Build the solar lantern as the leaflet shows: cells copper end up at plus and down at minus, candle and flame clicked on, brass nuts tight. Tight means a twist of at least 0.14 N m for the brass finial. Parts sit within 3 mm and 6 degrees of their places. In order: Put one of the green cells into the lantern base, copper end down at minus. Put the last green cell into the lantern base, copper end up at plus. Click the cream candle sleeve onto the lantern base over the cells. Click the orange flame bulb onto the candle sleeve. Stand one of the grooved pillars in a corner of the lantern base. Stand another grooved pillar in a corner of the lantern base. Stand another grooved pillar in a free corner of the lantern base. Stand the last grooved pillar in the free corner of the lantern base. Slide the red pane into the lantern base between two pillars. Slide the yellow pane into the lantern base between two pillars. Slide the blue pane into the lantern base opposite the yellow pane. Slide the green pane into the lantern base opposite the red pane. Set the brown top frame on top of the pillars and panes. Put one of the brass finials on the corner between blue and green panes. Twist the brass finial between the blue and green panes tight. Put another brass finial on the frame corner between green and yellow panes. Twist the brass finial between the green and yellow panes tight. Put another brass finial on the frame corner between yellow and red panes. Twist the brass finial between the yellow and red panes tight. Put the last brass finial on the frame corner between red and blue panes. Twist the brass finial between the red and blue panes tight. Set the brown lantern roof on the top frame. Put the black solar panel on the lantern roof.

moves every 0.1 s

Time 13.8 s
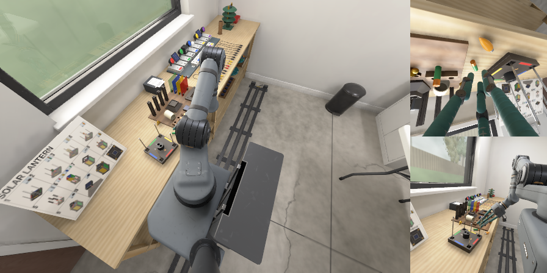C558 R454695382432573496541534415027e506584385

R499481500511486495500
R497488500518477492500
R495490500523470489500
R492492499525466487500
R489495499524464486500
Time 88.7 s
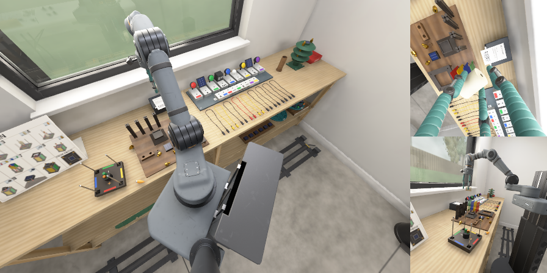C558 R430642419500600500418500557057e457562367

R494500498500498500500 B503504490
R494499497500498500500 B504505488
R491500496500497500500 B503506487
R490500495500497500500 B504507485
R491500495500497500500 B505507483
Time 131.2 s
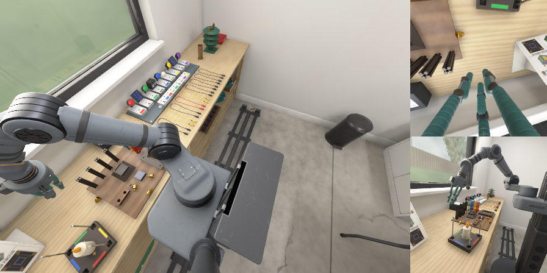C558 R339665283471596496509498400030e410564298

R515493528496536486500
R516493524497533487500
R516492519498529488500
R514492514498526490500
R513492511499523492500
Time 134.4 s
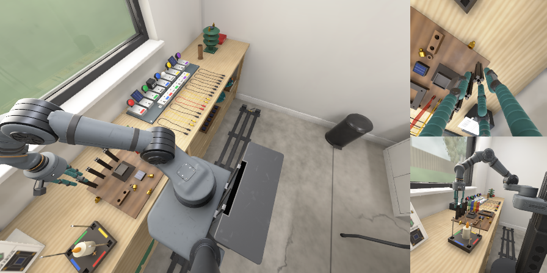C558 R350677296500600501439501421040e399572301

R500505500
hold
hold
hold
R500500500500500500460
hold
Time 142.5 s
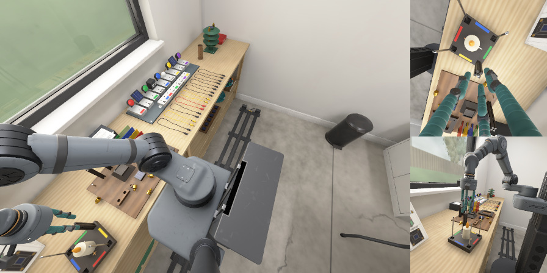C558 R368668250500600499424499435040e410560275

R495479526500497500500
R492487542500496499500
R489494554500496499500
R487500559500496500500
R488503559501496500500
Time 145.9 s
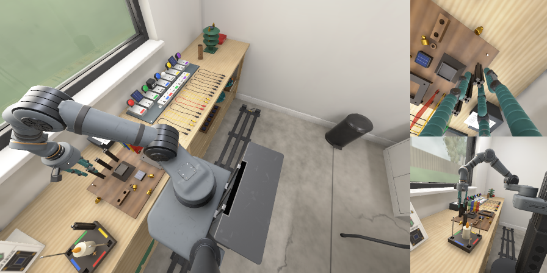C558 R356679308500600500438500421040e403569309

R500500500
hold
hold
hold
hold
hold
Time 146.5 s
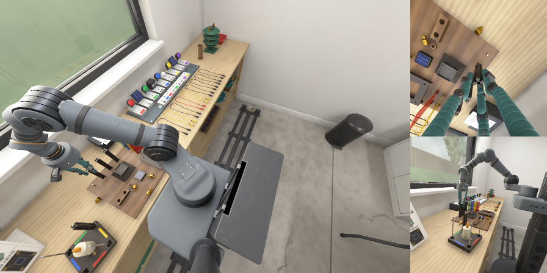C558 R356679308500600500438500421029e403569309

hold
hold
hold
hold
hold
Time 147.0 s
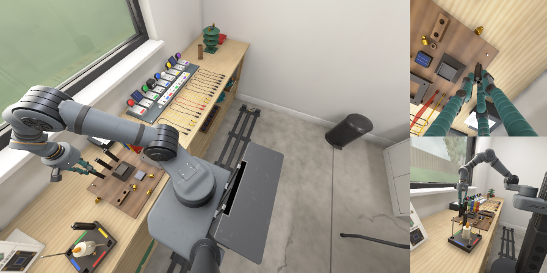C558 R356679309500600500438500421023e403569309

hold
R500494500
R500486500
R500476500
R500469499500499500500
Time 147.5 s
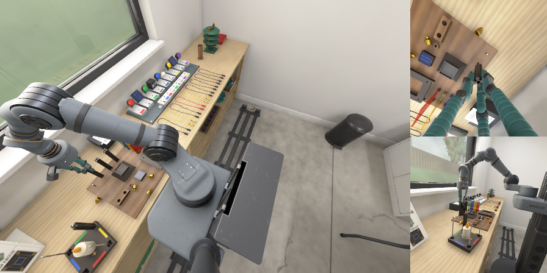C558 R356675309500600500438500421023e405566309

R500466492500493500500
R499466482500487500500
R498466468500481499500
R498468457500478499500
R497471451500477499500
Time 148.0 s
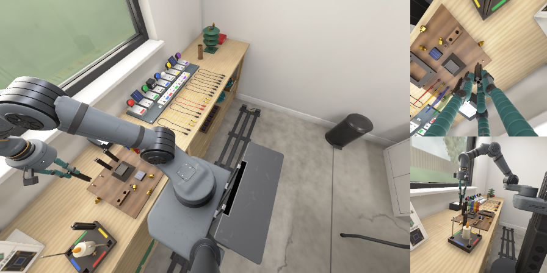C558 R355656298499600500458500409023e410558302

R498473450500476500500
R497475449500476500500
R497477448500477500500
R497479447500477500500
R497480446500477500500
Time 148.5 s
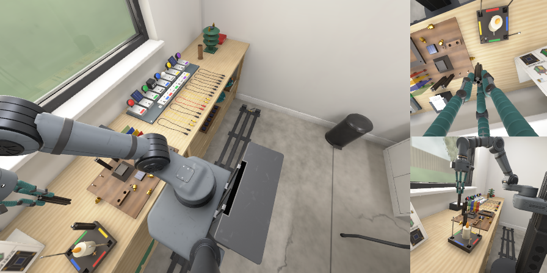C558 R354641268499600500506500400023e409556285

R498482446500477500500
R497484446500477500500
R497487445500476500500
R497490445500477500500
R497497450500479500500
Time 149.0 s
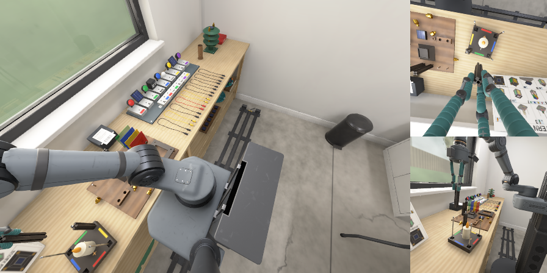C558 R353633241500600500545500410023e405560265

R498503458500482500500
R498507474499487501500
R499508489499492501500
R500506498
R500503500500499500500
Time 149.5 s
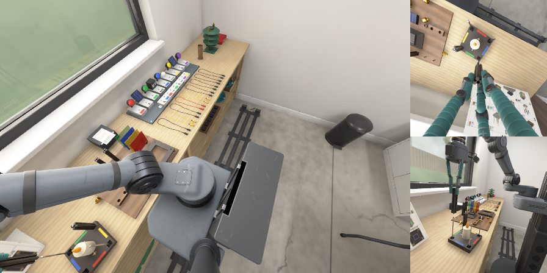C558 R352636225500600500566500425023e403564256

hold
R500500499
R500500500
hold
hold
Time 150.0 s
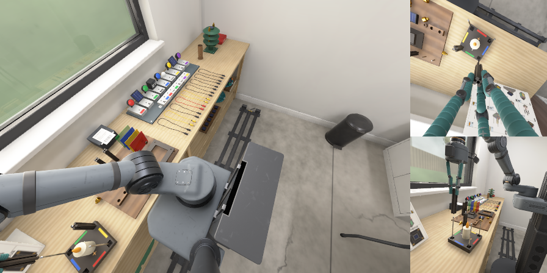C558 R352636225500600500566500425023e402565255

hold
R500504500
R500508500500501499500
R500510500
R499509500
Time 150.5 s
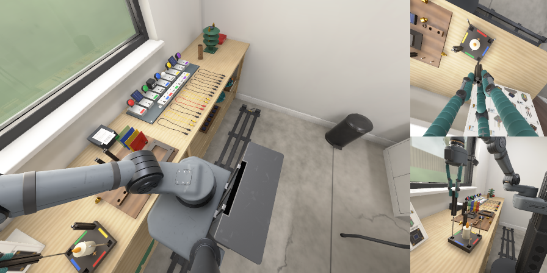C558 R352640225501600500565500424023e402566255

R500508500
R501506500
R500504500
R500501500
hold
hold
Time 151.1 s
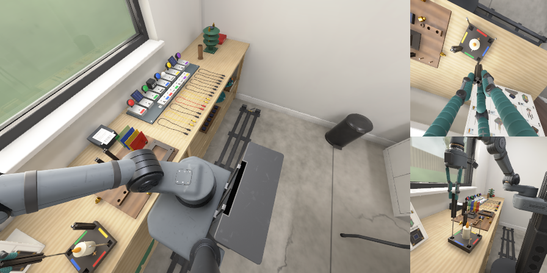C558 R352642225501600500565500424023e402566256

R500506500
R500514500
R500522500e497510503
R500527501
R500530501
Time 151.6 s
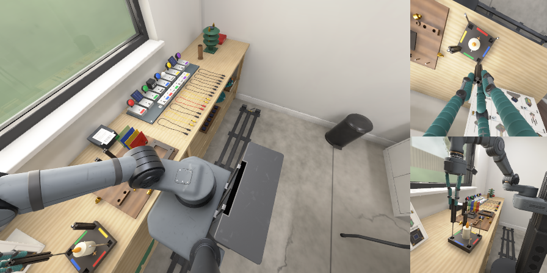C558 R352649225500600501565500424023e400570257

R500530500
R500530499
R500530499
R500530500
R500529501
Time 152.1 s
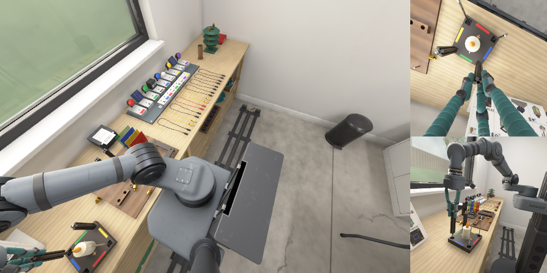C558 R352668225501600500565500424023e398577256

R500523500
R500517500
R500512500
R500509500
R500505500
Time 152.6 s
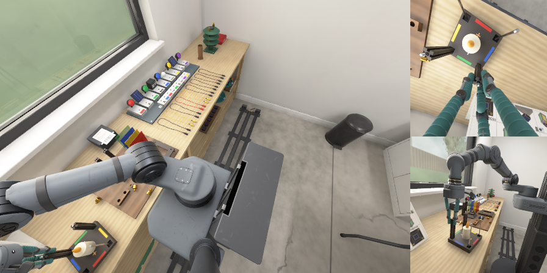C558 R352678225501600500565500424023e397582256

hold
hold
R500501500500500500511
hold
hold
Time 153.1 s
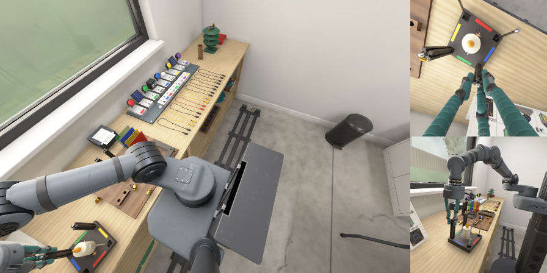C558 R352678225500600500565500424029e397582256

hold
hold
hold
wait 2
R500493500
R500484500
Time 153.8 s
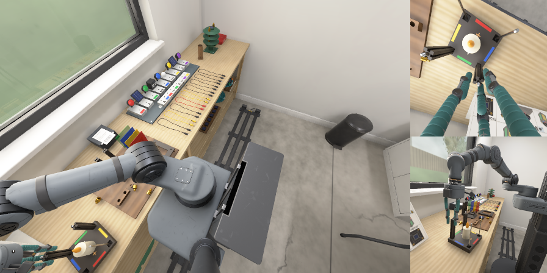C558 R352676225500600500565500424034e397581256

R500474500500501500500
R501468503500504500506
R502467516500510500500
R503469530500516499500
R504474544500520499500
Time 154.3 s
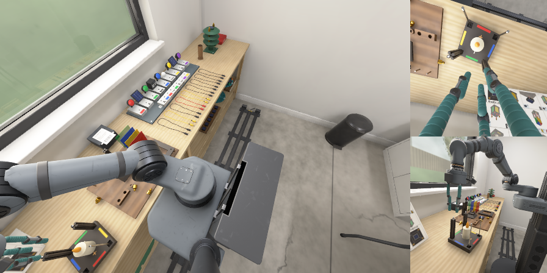C558 R353659234500600500550499414040e400571262

R505480553500522500500
R506486557500523500500
R507490559500523499500
R506494559501522499500e512491539
R506496559501522499500
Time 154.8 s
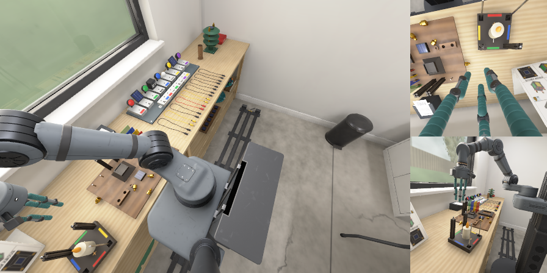C558 R355653262500600499514499401040e408561284

R507498560500523499500
R506499560500523500500
R506502559501523500500
R506504559501523500500
R506507559500522500500
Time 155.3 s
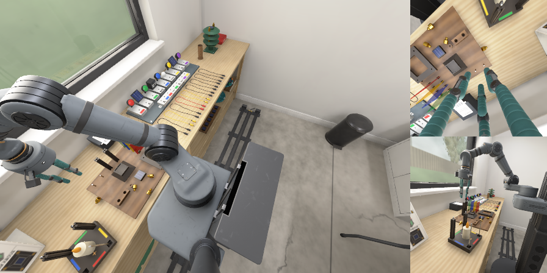C558 R359654298500600500466499406040e413558303

R506510558500522500500
R506514552500521499500
R505518543501518500500
R502517527501513500500
R501513512500508500500
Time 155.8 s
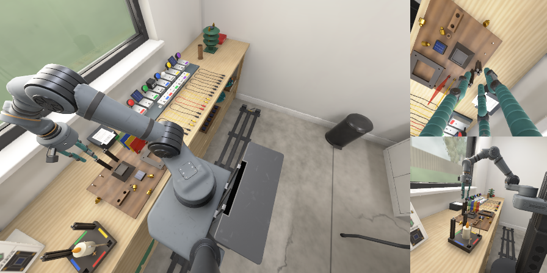C558 R361661320500600499439500421040e414561317

R500508504501504500500
hold
hold
hold
hold
R500505500
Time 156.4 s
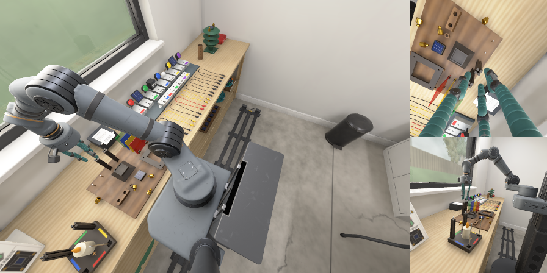C558 R361663321500600500436500423040e413561317

R500511500500499500500
R501518501500498501500
R501523501500497501500
R500525500
R500523500
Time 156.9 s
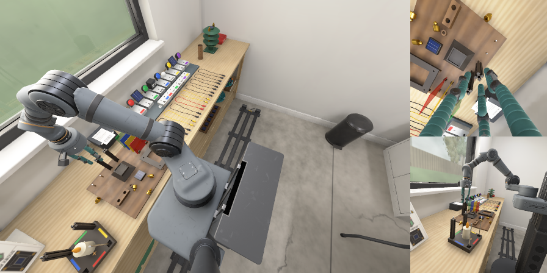C558 R361673321500600500439500421040e410566318

R500517500
R500511500
R500505500
hold
hold
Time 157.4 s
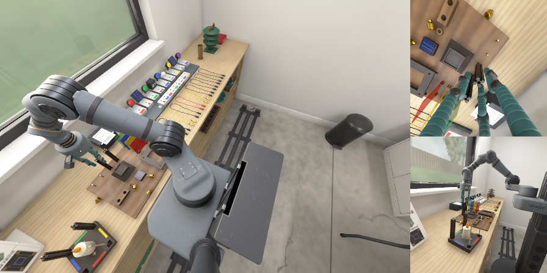C558 R362679321499600500438500421040e408568318

R500500500501500500460
hold
hold
hold
hold
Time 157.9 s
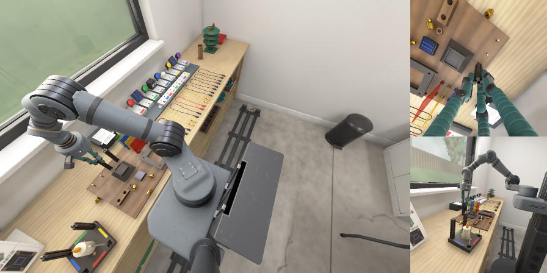C558 R362679321499600501438500421024e408568318

hold
hold
hold
hold
hold
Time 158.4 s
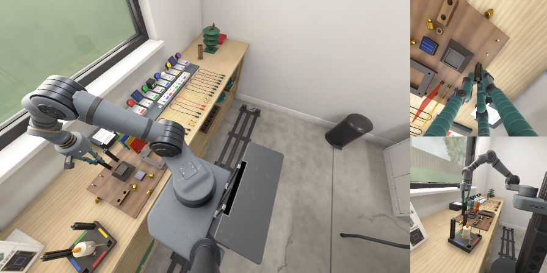C558 R362679321499600501438500421023e408568318

R500493500
R500485500
R500474500500499500500
R500466499500497500500
R501456493500484500500
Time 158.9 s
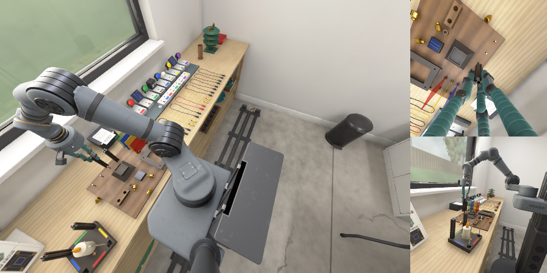C558 R362666321499600501443500418023e412563317

R502451484500470499500
R504452470500463499500
R505458460500461499500
R506465452500461499500
R506471448500461499500e508492476
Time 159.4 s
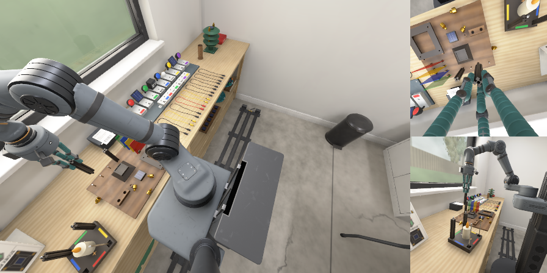C558 R364643301499600500509500400023e421552308

R507476446500461499500e505495476
R507479444500461499500
R507483443500462499500
R507485442500462499500
R507488442500462500500
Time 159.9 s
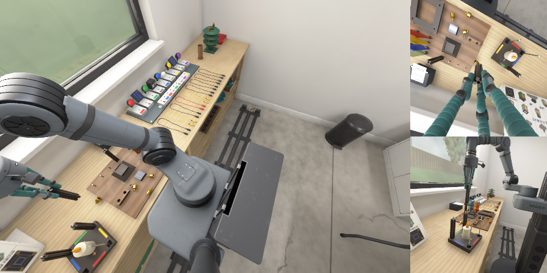C558 R368633274500600501568501427023e423550293

R507490442499462500500
R508491441499462500500
R507493441500462499500
R507496441500462500500
R507499441500462500500
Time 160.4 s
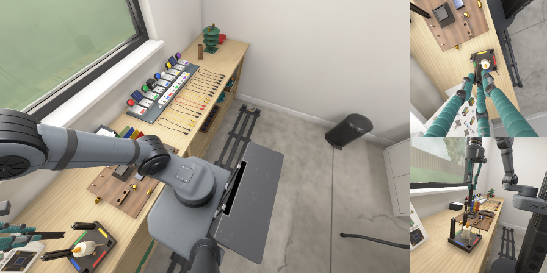C558 R373629238500600500600500498023e420551275

R508501441500461500500
R507504442499462500500
R506509448499465500500
R505512456499469500500
R503512472499478501500
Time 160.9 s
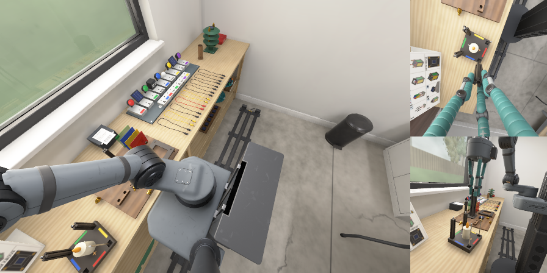C558 R376633211500600500581500559023e417557255

R502511487499487501500
R501506497499494500500
R500502500500498500500
R499501500500499500500
R500501499
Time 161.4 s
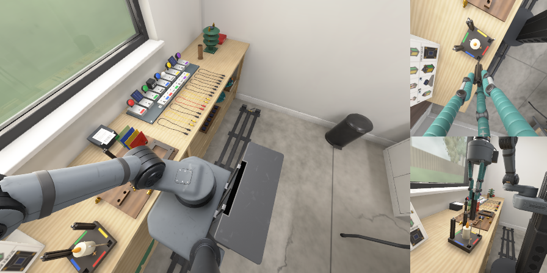C558 R376636208500600500575500566023e417558252

hold
hold
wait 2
R500504501
R500509501
R500511500500499500500
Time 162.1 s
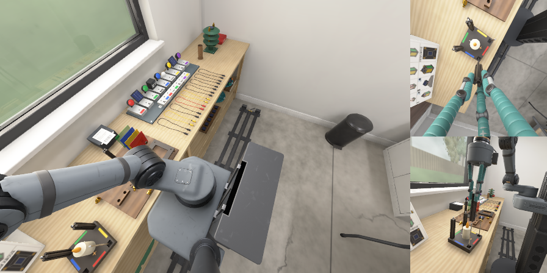C558 R376637209500600500575500566023e416559252

R500509500
R500508500
R500507500
R500504500
hold
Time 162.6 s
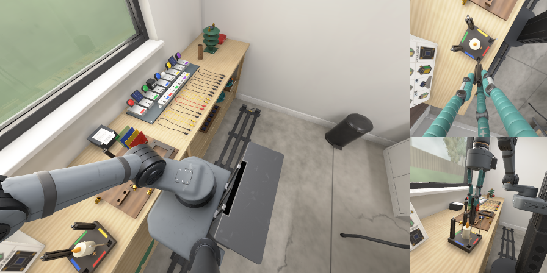C558 R376642208500600500574500567023e416560252

hold
R500506500
R500514500
R500522500e497511500
R500527500
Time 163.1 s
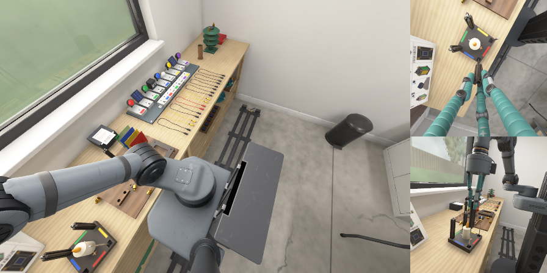C558 R376648208500600500574500567023e415563252

R500530500
R500530500
R500530500
R500530500
R500530500
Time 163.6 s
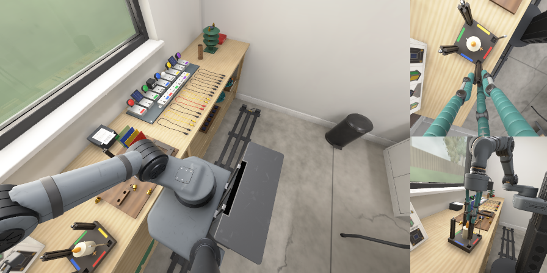C558 R376665208500600500574500567023e413570250

R500528500
R500523501
R500518500
R500513500
R500509500
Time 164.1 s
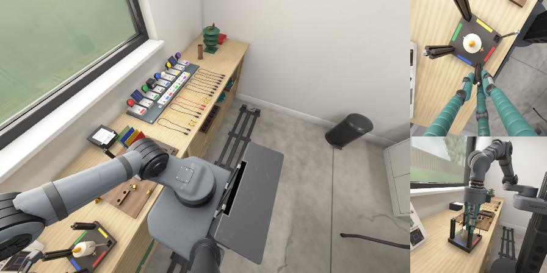C558 R376676208500600500574500567023e411576248

R500504500
hold
hold
R500501501500500499511
hold
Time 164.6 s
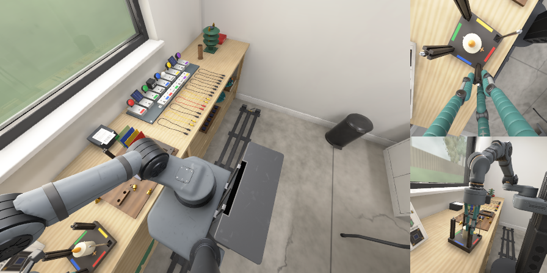C558 R376678209500600500574500567025e410576248

R500501500500500500500
hold
hold
hold
hold
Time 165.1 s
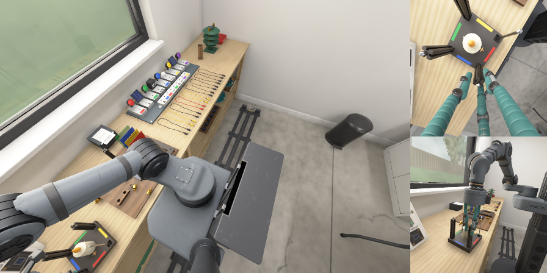C558 R376678208500600500574500567034e410576248

hold
hold
hold
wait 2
R500494500
R500485500
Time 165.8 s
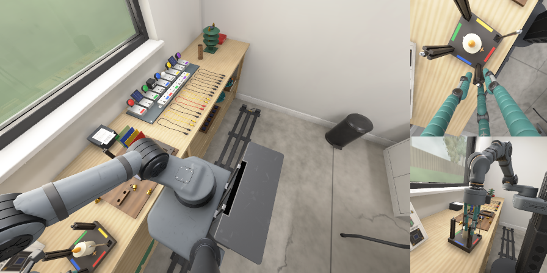C558 R376677208500600500574500567034e411576248

R500474500
R500466501500500500506
R500463502500502500500
R500465507500504500500
R499472521501509500500
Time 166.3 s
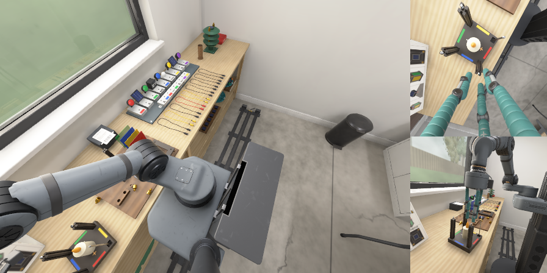C558 R376659210500600499576501565035e414566252

R497479537501513499500
R496485549500516499500
R496489556500518500500e508488542
R497492559500519500500
R497495559500519499500
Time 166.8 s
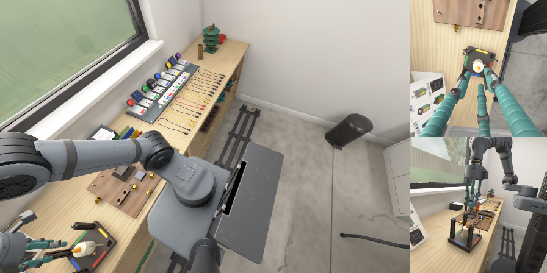C558 R374651236499600499592501539040e418558272

R496497558501518499500
R495498558501518499500
R496499559500518500500
R496500560500518500500
R496501560501519500500
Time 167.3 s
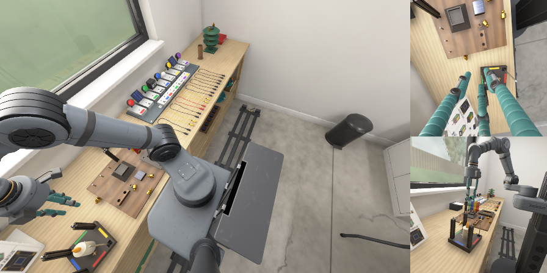C558 R372650268500600499600500505040e422554292

R496502559501519500500
R496503558501518499500
R496504558500518500500
R496506559500518500500
R496507559501519500500
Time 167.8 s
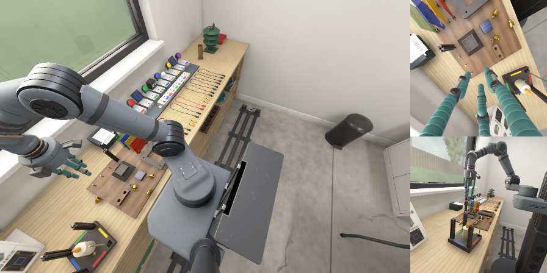C558 R370652301500600499595500470040e423554308

R496509558501519500500
R496511556501518500500
R497515551500517500500
R497517543500515500500
R498515528501510500500
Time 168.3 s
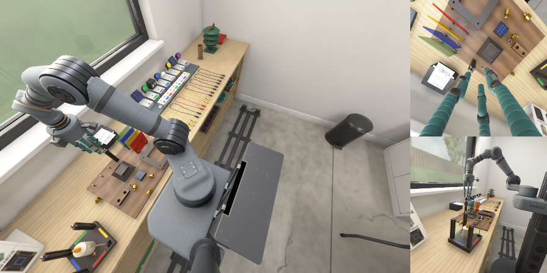C558 R368659328501600499582499442040e420560323

R498512513501506501500e499509508
R499507504501503501500
hold
R500500500
hold
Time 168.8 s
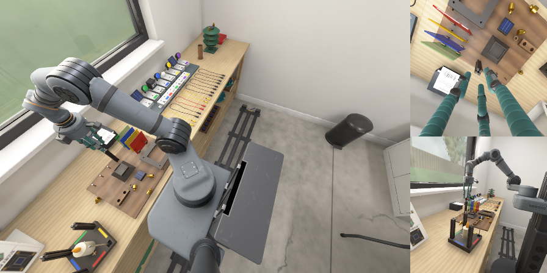C558 R367663333500600500576500435040e419562325

hold
R500505500
R500511500500499500500
R499519500500498500500
R499524500501497501500
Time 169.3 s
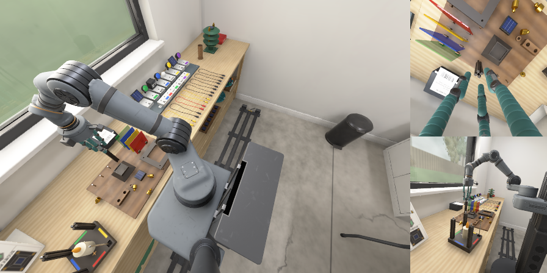C558 R367669333500600500578500437040e417564326

R500525500
R500522500
R500517500
R500512500
R500506500
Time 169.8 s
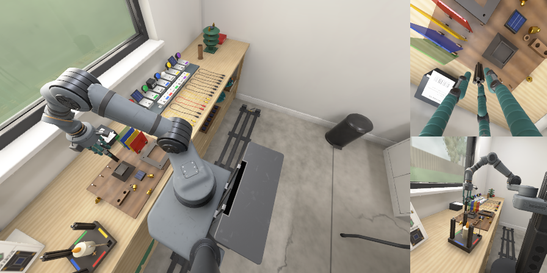C558 R367679333500600501578501438040e414569326

hold
hold
R500499500500500500460
hold
hold
hold
